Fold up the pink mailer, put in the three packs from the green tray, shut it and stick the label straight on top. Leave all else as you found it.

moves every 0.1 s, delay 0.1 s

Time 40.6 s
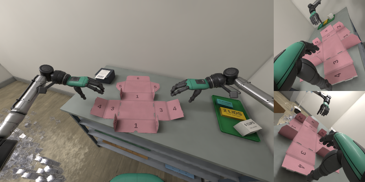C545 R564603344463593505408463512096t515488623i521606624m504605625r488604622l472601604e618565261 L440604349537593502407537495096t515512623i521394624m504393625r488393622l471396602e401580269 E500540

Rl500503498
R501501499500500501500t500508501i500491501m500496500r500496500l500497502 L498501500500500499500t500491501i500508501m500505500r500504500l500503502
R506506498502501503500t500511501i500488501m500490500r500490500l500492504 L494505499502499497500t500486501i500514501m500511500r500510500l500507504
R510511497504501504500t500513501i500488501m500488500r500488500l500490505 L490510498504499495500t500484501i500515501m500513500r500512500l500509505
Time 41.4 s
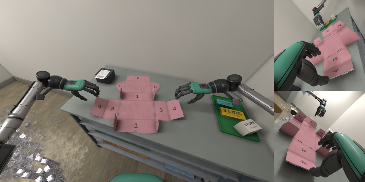C545 R569609343456589512411455511064t515508624i521585625m504589625r488589622l472590609e619567256 L435609348544589509411545496061t515490624i521417625m504413625r488411622l472408608e400583265 E500540

R512513497505501505500t500512500i500488500m500488500r500488500l500489500 L488514498504499495500t500488500i500512500m500512500r500512500l500511500
R512514497505501504500t500510500i500488500m500488500r500488500l500491499 L488513498505499495500t500491500i500511500m500512500r500512500l500511500
R512514497505501504500t500509500i500493500m500488500r500488500l500490500 L487513498505498495500t500492500i500505500m500512500r500512500l500511500
R512513497505502505500t500504500i500495500m500495500r500495500l500496500 L487513497504498495500t500499500i500504500m500504500r500505500l500510500
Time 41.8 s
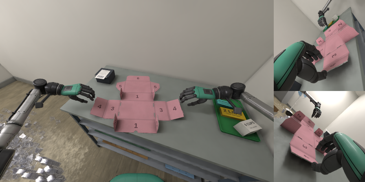C545 R573613342452586519414449509038t515520624i521572625m504575625r488575622l472577609e619569254 L431614348550586515414551497035t515478624i521430625m504426625r488424622l472421609e401584263 E500540

R512513497504502505500t500503500i500497500m500495500r500495500l500495500 L488513497504498495500t500498500m500504500r500505500l500505500
R510512497504501504500t500499500i500499500m500499500e499504498 L491512498504499495500i500503500m500501500l500503500
R501510499t501506498i500496499m500497499 L499510499t500501500i500501500m500500501r500501500
R493507500501500501500t500502500i500499500m500498500 L506507499501500499500t500499500i500501500m500501500r500501500
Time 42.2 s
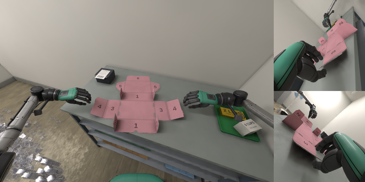C545 R578619341446581525418443507028t515525624i521567625m504568625r488567622l472569609e618571252 L426619347556580521418557499026t515474624i521434625m504433625r488432622l472430609e402586262 E500540

R489506500t500506499i500497500 L510506499t500491498i500504499m500503499l500501500
R489506500t501512497i500494498m500497499 L511506499t500499500i500499500m500501500
R489506500t500499500i500501500m500501500 L511505500t499500500e501502497
R489506500m500501500 L511505500t500503501m500499501
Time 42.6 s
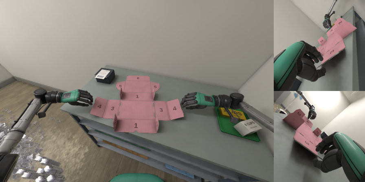C545 R574621342446580526418443507018t515531623i521564625m504566625r488567622l472569609e617573252 L429621347556580522418558499019t515470623i521436625m504434625r488433622l472431609e403588261 E500540

R489505500m500501501 L511506499i500499500
R489505500 L511506499
R489506500t500499501 L511506499
R490505500 L509505500
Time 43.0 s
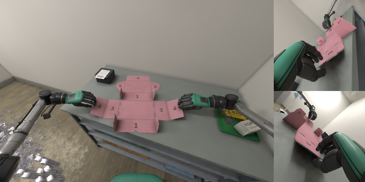C545 R569624342446580525418443507024t515528624i521567625m504566625r488567622l472569609e616575252 L434624347556580522418557499024t515473624i521434625m504433626r488433622l472431609e404589260 E500540

L506503500
R498500500
hold
Rt500505500i500497500m500496500r500496500l500496500 Lt500496500i500503500m500505500r500504500l500504500
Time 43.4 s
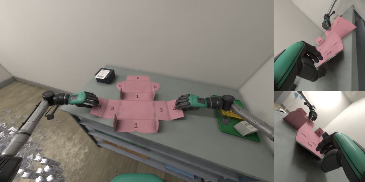C545 R567625342446580525418443507024t515527625i521567625m504566625r488567622l472569609e615575252 L436625347556580522418557499024t515473624i521434625m504433626r488433622l472431609e404590260 E500540

Rt500506500i500496500m500495500r500495500l500495500 Lt500495500i500504500m500506500r500505500l500506500
Ri500496500m500495500r500495500l501495500 Lt500495500i500504500m500506499r500505500
Rt500505500i500495500m500495500r500495500l501494500 Lt500495500i500505500m500506499r500505500l501506500
Rt500505500i500495500m500495500r500495500l500495500 Lt500496500i500505500m500506500r500505500l500506500
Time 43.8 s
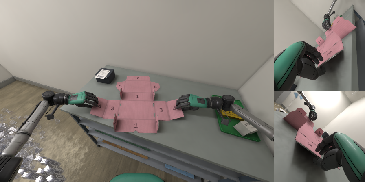C545 R567625342446580526418443507014t515533625i521563625m504561625r488562622l472564609e615575252 L436625347556580522418558499015t515468624i521437625m504439625r488438622l472437609e404590260 E500540

Rt500505500i500495500m500495500r500495500l500495500 Lt500496500i500505500r500505500l500506500
Rt500505500i500495500m500495500r500495500l500495500 Lt500495500i500505500m500505500r500505500l500506500
Rt500505500i500495500m500495500r500495500l500495500 Lt500495500i500505500m500506500r500505500l500505500
Rt500502500i500495500m500494500r500495500l500495500 Lt500495500i500505500r500505500
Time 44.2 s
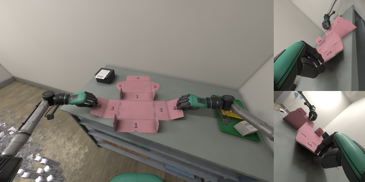C545 R567625342446580526418443507003t515538625i521556626m504555626r488555622l472557609e615575252 L436625347556580522418558499003t515463625i521444626m504446626r488444622l472445610e404590260 E500540

Rt500504498i500498499m500498499r500494500l500495500 Lt500500499i500504500m500500499r500505500
Rt501513495i500495498m500497498r500496500 Lt500491497i500503499m500502498r500505500l501503500
Rt502521492i499492497m500496497 Lt501483494i499506497m500504497
Rt502524491i499490496m500494497r501496498 Lt502476490i499510495m500506497
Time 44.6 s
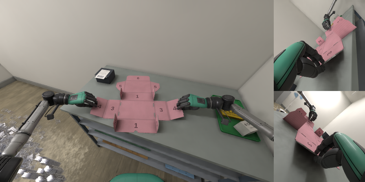C545 R567625342446580526418443507001t515539624i521555625m504554626r487551622l472552609e615575252 L436625347556580522418558499001t515462624i521445626m504446625r488449622l472448610e404590260 E500540

Rt502522491 Lt502478491r500504498
Ri499489495 Li499511495m501507497r501505498
hold
Lr501505498
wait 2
R492490500499501494500 L508490500499500507500
